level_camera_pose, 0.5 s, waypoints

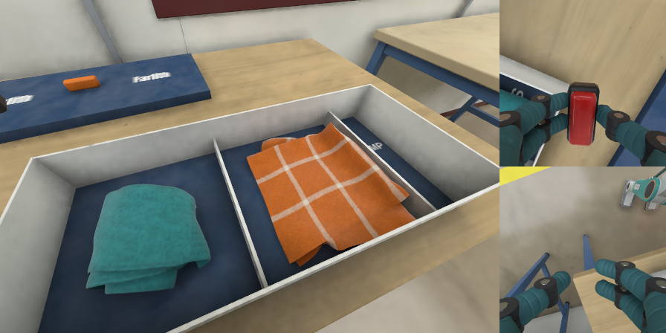R 451 63 40, -1 100 0, -100 -1 -10, 24, tips 0 -21 145, 12 20 147, -12 20 146. L -281 96 150, 0 100 0, -67 0 75, 22, tips 0 19 145, 12 -19 147, -12 -20 146. Base. Head 5 52. Camera 229, 0 78 62, 100 0 0
R613516260499600500400499490024t500500500i500500500m500500500 L430524288500600500433500575022t500500500i500500500m500500500 B500500500 E500500

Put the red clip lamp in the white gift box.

L476524291501600500445501583007t500476489i500518493m500517493
